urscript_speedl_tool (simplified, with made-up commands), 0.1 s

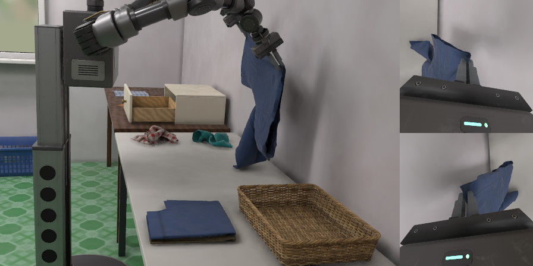R 318 162 1777, 61 78 13, -76 62 -17, 8. L 225 60 2200, 61 78 14, 76 -62 20, 3. Base. Camera 666, 1 24 97, 100 -6 0

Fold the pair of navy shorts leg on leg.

right: speedl(in_tool([-0.001, -0.013, 0.012, 0.10, -0.04, 0.00]), a=5)
right: rq_move(242)
left: speedl(in_tool([-0.006, 0.019, 0.007, -0.18, -0.05, -0.02]), a=5)
left: rq_move(246)
set_base([0.000, 0.000, 0.00])
